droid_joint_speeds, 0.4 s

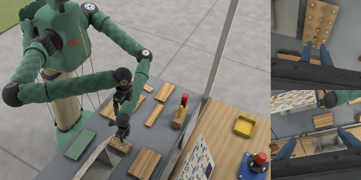R joints 114 59 -101 99 -77 97 -140, 775 -406 579, 0 0 -100, 0 100 0, 110. L joints 74 -3 -101 75 77 -76 82, 706 -305 109, 0 0 -100, 0 100 0, 23. Torso joints 851. Base. Camera 1259 -1173 1612, -34 62 -71, 87 49 2

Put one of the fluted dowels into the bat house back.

[0.00, 0.00, 0.00, 0.00, 0.00, 0.00, 0.00, 0.00, -0.07, -0.02, -0.02, -0.08, -0.04, 0.04, -0.06, 0.79, 0.000, 0.000, 0.000, 0.000]
